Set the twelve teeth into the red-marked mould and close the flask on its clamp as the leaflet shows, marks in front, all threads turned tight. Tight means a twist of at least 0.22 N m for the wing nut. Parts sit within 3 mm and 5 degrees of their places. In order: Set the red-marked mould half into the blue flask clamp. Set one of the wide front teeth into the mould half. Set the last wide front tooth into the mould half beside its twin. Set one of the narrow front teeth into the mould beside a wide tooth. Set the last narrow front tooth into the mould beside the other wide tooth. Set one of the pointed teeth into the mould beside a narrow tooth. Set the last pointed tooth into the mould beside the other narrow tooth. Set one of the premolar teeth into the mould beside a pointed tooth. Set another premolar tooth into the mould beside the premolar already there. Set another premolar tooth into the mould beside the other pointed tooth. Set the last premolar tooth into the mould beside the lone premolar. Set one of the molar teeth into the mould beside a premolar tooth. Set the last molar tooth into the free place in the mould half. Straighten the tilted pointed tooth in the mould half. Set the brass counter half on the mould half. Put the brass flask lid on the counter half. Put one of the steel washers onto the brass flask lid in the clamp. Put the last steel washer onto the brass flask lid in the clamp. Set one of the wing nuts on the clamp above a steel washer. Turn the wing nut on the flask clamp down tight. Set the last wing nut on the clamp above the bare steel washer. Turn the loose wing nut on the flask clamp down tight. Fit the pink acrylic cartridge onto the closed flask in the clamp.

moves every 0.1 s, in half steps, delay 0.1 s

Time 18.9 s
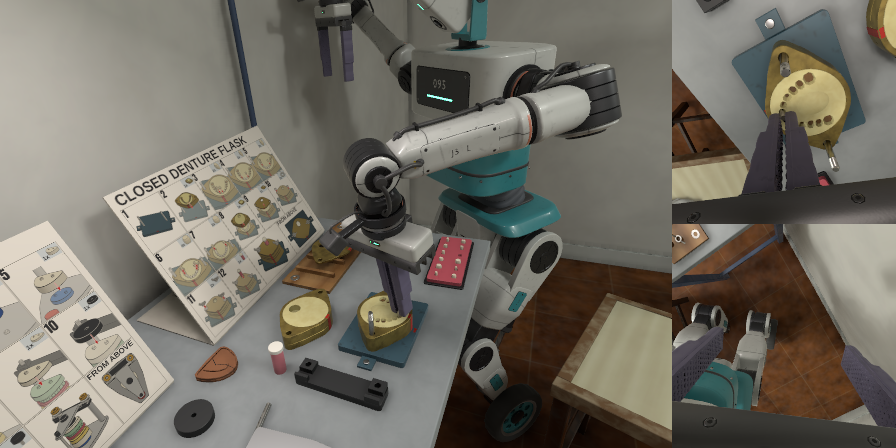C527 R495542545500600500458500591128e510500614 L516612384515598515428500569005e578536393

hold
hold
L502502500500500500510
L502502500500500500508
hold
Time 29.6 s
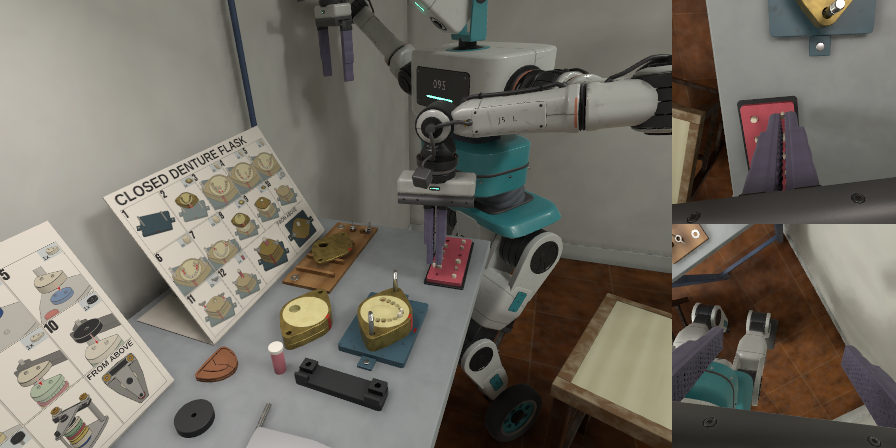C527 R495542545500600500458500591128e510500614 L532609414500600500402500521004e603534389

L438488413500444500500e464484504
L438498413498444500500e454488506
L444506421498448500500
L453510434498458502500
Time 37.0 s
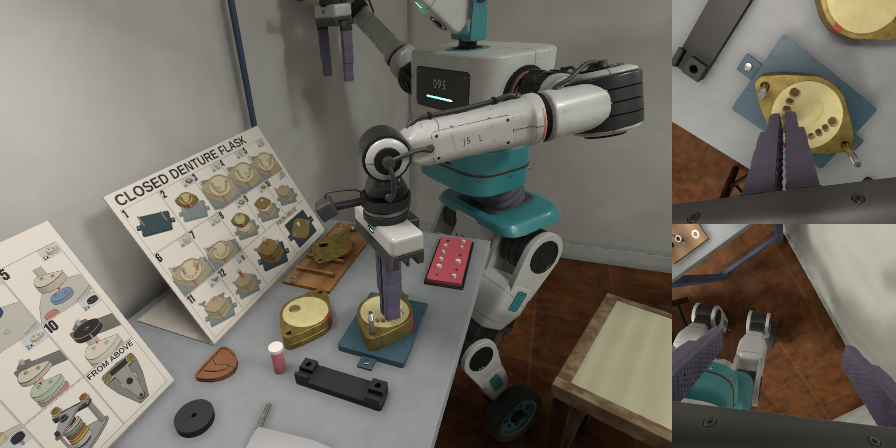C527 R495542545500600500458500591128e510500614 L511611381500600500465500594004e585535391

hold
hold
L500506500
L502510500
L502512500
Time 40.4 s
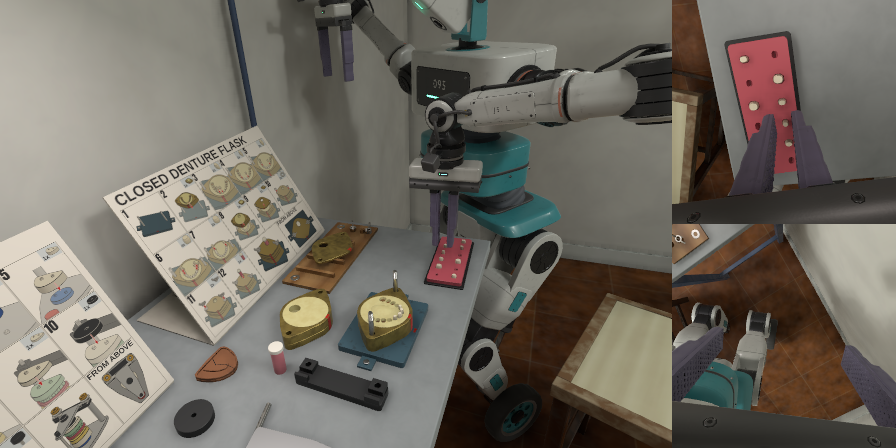C527 R495542545500600500458500591128e510500614 L544615436500600499407500537017e600533389

hold
hold
L500512500
L500520502500500500483
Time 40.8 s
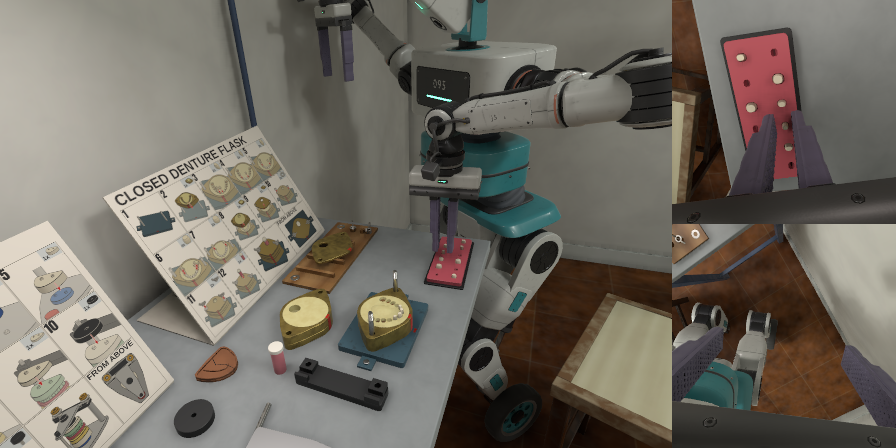C527 R495542545500600500458500591128e510500614 L544618437500600500407500537017e600534389

L500516500
hold
L500500500
hold
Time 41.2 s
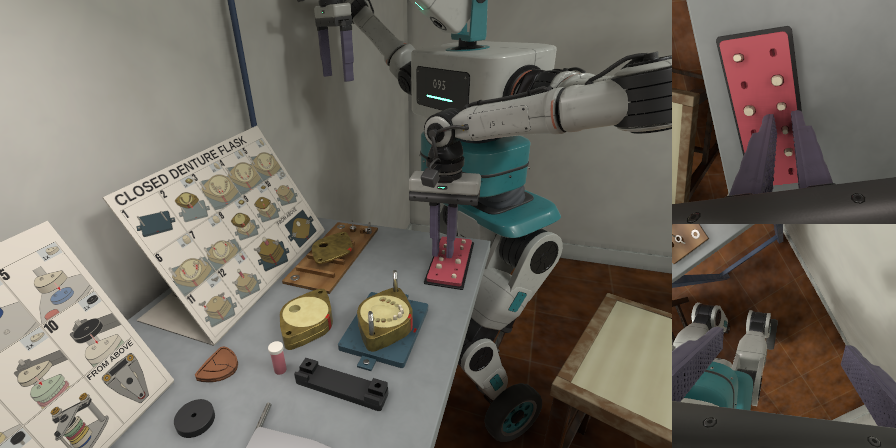C527 R495542545500600500458500591128e510500614 L544620437500600500407500537006e599534389

hold
L500496500
L500484500
L498468496500502500500
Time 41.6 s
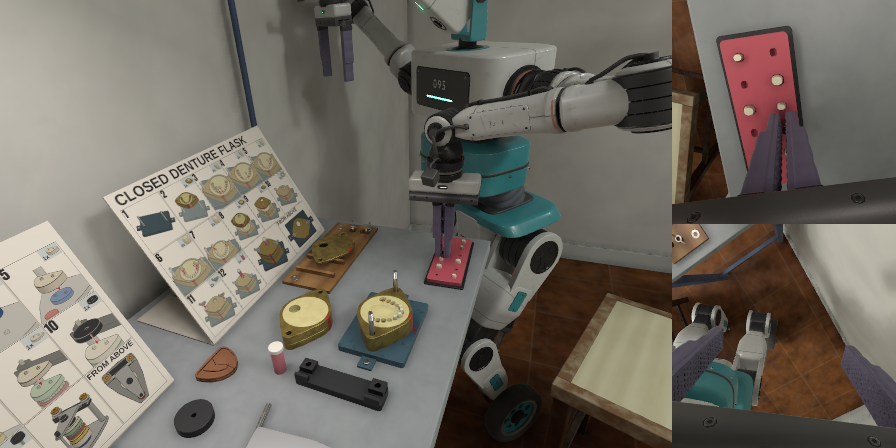C527 R495542545500600500458500591128e510500614 L544618437500600500407500537006e599534389

L489448483500510500500e516482503
L478434467500518500500e518482503
L463438442500532500500e512488503
L450452419500546500500e502492502
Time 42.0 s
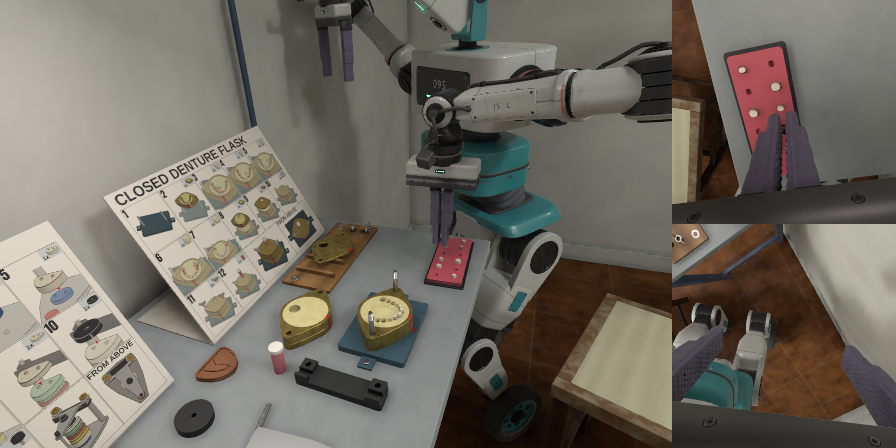C527 R495542545500600500458500591128e510500614 L540607431500600500412500547006e603531390

L441470405500554500500
L437482401498556500500
L437494399498558500500
L437502399498558502500
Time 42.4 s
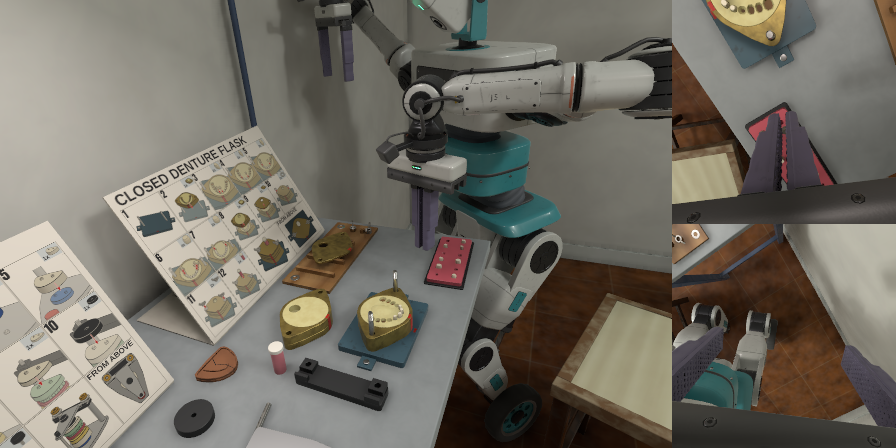C527 R495542545500600500458500591128e510500614 L527601411500600501437499578006e598531390

L437508397498558502500e454500506
L437514399496556502500e446502507
L442526411496550502500e448510507
L453536430496540502500e450514508
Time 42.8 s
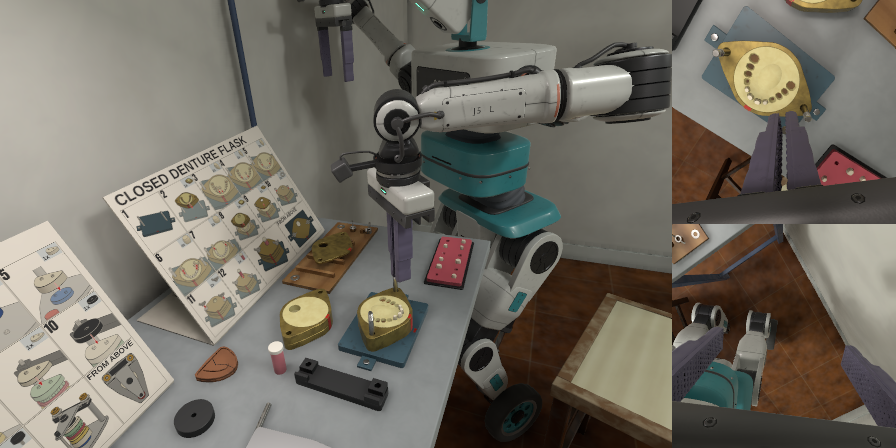C527 R495542545500600500458500591128e510500614 L513603389500600501475499597006e587532391

L472538457496524502500
L489534481498512502500
L496520494
hold
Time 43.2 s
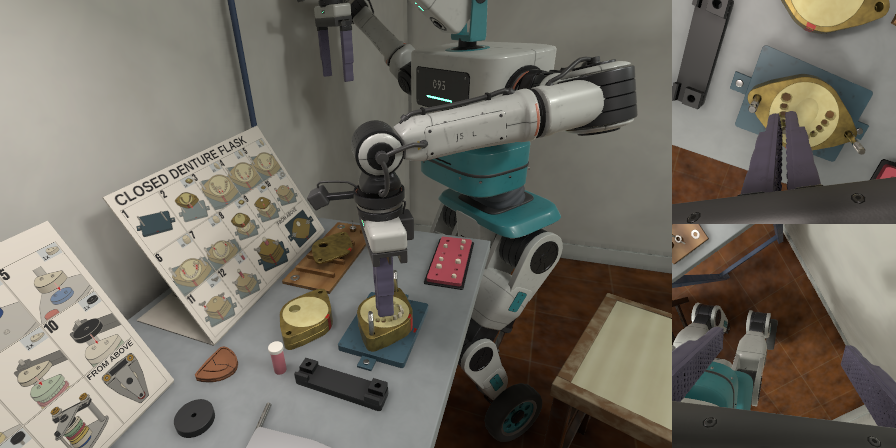C527 R495542545500600500458500591128e510500614 L508610381500600500491500600006e582535392

hold
hold
L500506502
L498512502
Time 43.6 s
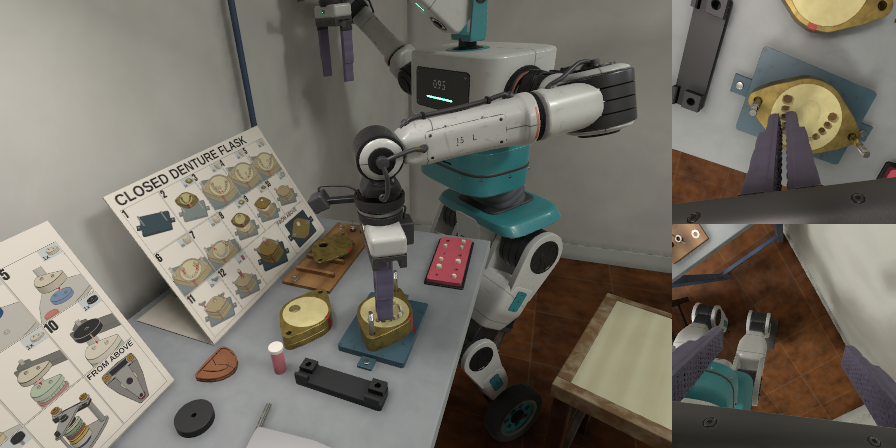C527 R495542545500600500458500591128e510500614 L508611381500600500491500600006e582535392

L498514500
L500510500
hold
hold
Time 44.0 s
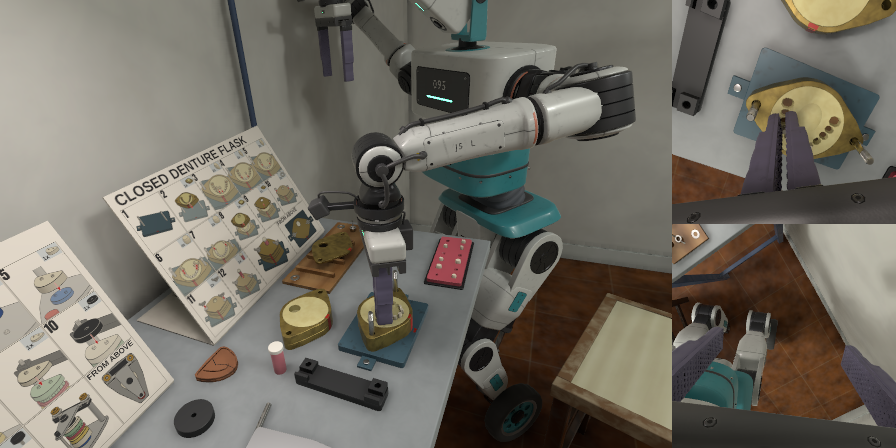C527 R495542545500600500458500591128e510500614 L508613381500600500491500600006e582536392

hold
L500500500500500500510
L500500500500500500507
hold
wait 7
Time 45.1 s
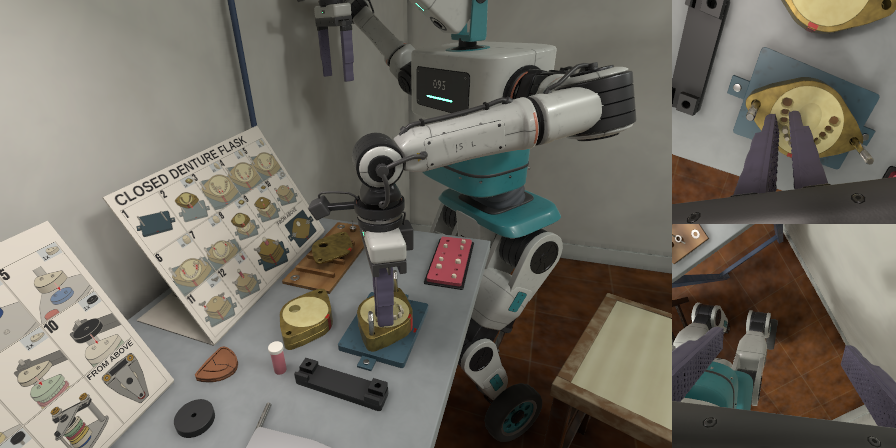C527 R495542545500600500458500591128e510500614 L508613381500600500491500600013e582536392

L502494502500498498500
L508480508500494498500
L523472529500484496504
L545476556500472492500
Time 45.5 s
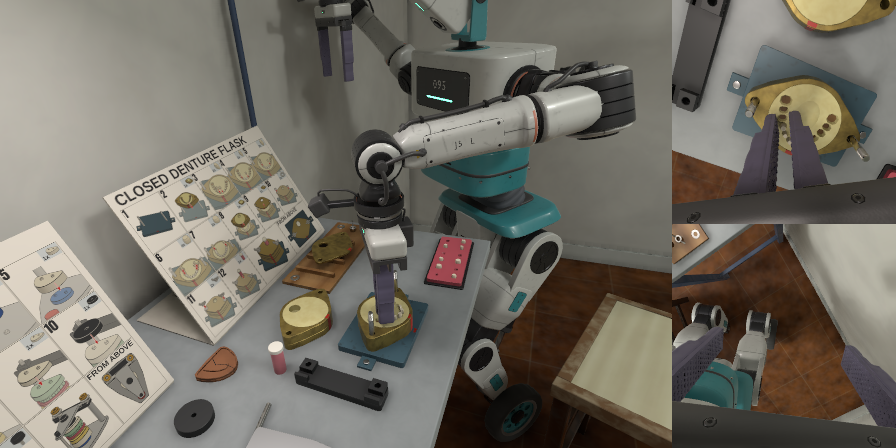C527 R495542545500600500458500591128e510500614 L510609384501600500485500599013e584535391

L562484579503462486500e536482496
L572488592507454484500e538484496
L577494598509450484500e540490496
L579498602509450484500
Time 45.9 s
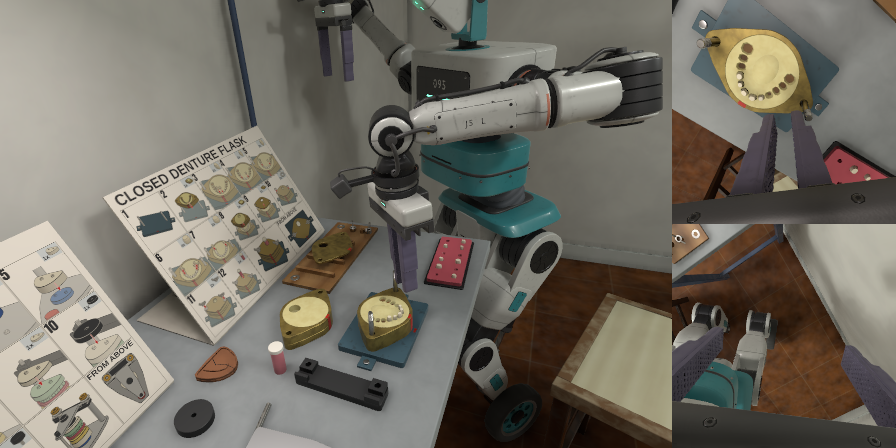C527 R495542545500600500458500591128e510500614 L523607400509599504458500591017e593532390

L577498602511450486500
L575500602513450487500
L575506602515450487500
L575510602515450489500
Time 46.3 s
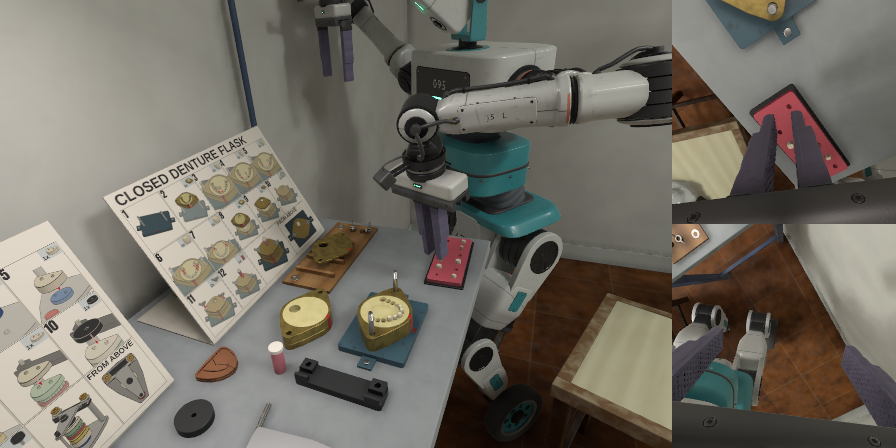C527 R495542545500600500458500591128e510500614 L542607425515597518424500565017e603534389

L567518595514452491500e552520499
L558530583514458493500
L541536560510472494500
L521536529506486496500
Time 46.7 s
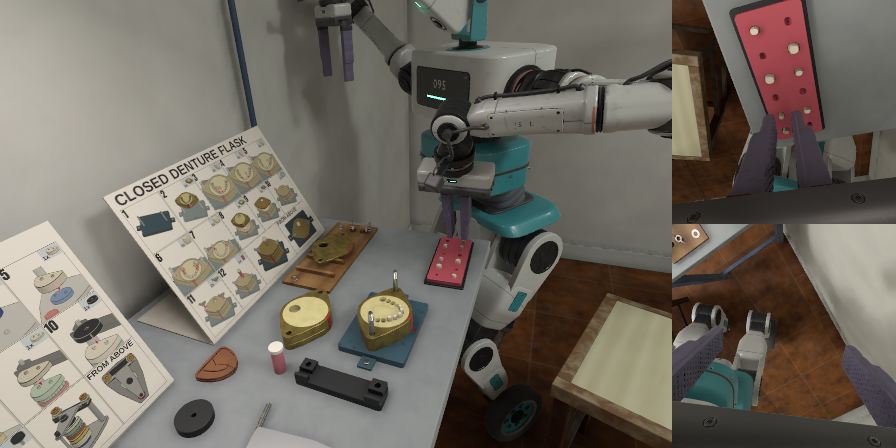C527 R495542545500600500458500591128e510500614 L555613442513595530408500539017e613539389

L506526510
L500512502
hold
hold
